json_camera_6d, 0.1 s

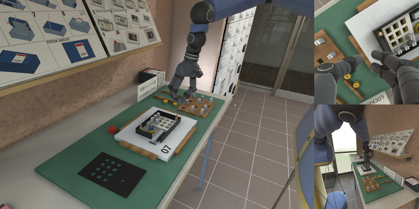R 106 -30 941, -20 88 42, -87 4 -48, 17, tips 0 -20 177, 15 19 179, -15 19 178. Base. Camera 522, 6 -89 -46
{"arm": {"position": [0.106, -0.030, 0.941], "rotation": [0.444, 0.465, -0.766, -0.874, 0.038, -0.484], "gripper": 0.017, "thumb": [0.000, -0.020, 0.177], "index": [0.015, 0.019, 0.179], "middle": [-0.015, 0.019, 0.178]}, "base": [0.000, 0.000, 0.000]}

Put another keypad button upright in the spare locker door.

{"arm": {"position": [0.148, -0.044, 0.980], "rotation": [0.450, 0.467, -0.761, -0.873, 0.054, -0.484], "gripper": 0.017, "thumb": [0.000, -0.021, 0.177], "index": [0.015, 0.019, 0.179], "middle": [-0.015, 0.019, 0.178]}, "base": [0.000, 0.000, 0.000]}
